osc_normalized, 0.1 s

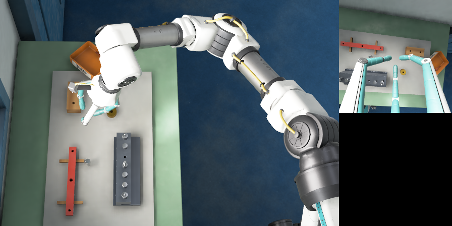R 551 -451 135, 31 -8 -95, -52 -85 -10, 27, tips 0 -20 200, 17 10 199, -17 10 200. Base. Camera 540 180 1544, -13 -39 -91, -98 18 7

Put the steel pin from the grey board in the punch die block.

[0.023, 0.131, -0.036, 0.042, 0.124, -0.025, 0.70, 0.000, 0.000, 0.000, 0.000, 0.000, 0.000, 0.000, 0.000, 0.000, 0.000, 0.000, 0.000]
